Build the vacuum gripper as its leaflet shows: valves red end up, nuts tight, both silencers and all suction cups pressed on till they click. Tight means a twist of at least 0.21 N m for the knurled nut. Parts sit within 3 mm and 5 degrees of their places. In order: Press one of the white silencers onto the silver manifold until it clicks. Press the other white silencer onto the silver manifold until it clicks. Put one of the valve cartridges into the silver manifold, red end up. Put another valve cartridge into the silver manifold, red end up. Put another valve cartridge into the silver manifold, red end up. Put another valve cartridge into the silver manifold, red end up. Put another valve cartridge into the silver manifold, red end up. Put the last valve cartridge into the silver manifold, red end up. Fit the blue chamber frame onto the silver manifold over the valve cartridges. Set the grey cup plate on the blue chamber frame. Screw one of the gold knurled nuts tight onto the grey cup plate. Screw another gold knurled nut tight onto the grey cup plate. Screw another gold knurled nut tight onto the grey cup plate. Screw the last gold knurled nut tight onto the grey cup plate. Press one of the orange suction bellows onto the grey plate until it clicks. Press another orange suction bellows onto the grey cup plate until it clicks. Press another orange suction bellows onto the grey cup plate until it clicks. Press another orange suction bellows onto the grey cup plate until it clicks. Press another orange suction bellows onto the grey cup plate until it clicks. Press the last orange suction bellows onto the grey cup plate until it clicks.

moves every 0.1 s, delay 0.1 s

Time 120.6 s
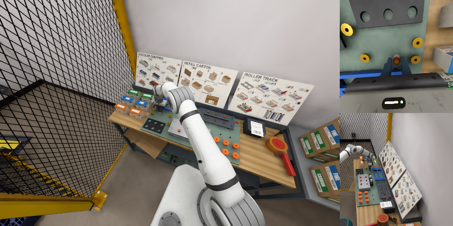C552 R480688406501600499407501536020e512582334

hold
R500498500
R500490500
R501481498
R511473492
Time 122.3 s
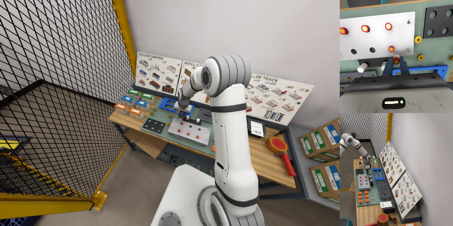C552 R525669374500600500407500535018e536541315

R535507475
R523511484
R511511492
R503508497
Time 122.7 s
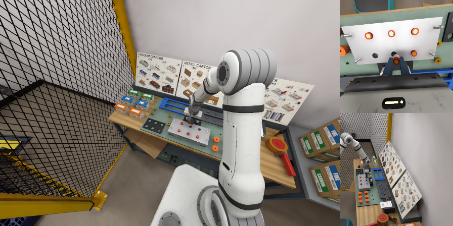C552 R538672364500600500407500536018e543537313

hold
R500500500
hold
R500501500
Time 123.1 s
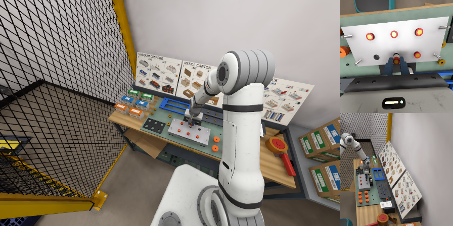C552 R539674363500600499406501535018e544538314

R500504500
R500509500
R500512500
R500513499
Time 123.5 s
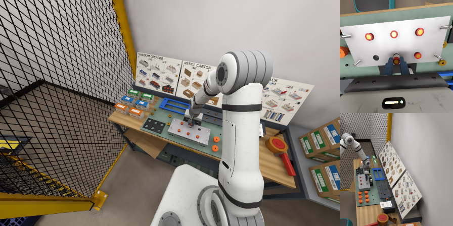C552 R539676363500600499407501535018e544539315

R500512499
R500510500
R500506500
hold
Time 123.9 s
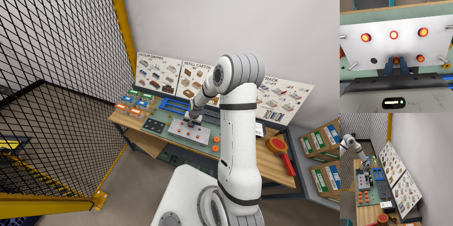C552 R540681363500600499407501535018e544542318

hold
R500500500500500500515
hold
hold
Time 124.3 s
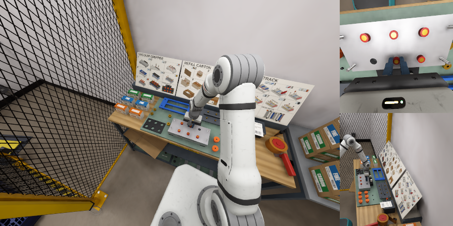C552 R540681363500600499406501535019e544542318

hold
hold
hold
R500496500500499500500
R501490500500496500500
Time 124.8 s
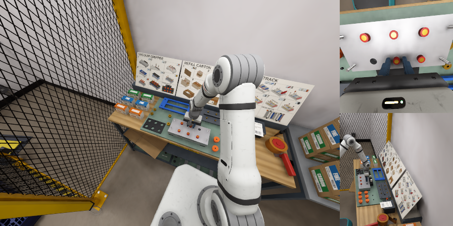C552 R540681363500600499406501535033e543543318

R504481500501490500500
R508474501500485500500
R515472502500482500500
R522476504500481500500
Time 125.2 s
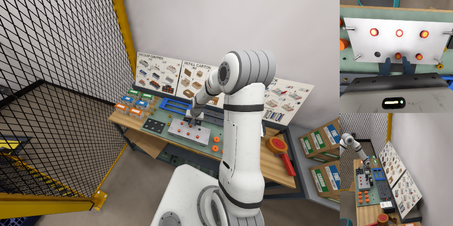C552 R542673364500600499402500520033e545538314

R530482504500481500500
R537489506500481500500
R544496506500481500500
R550503507500481500500
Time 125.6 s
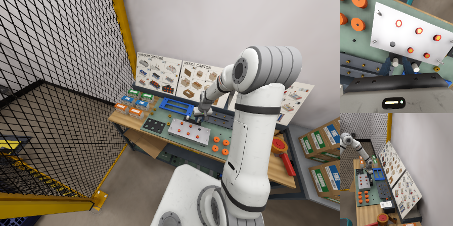C552 R555666366500600500400500493033e551535310

R554507508500481499500
R555510508500481499500
R554512508500481499500
R554513507500481500500
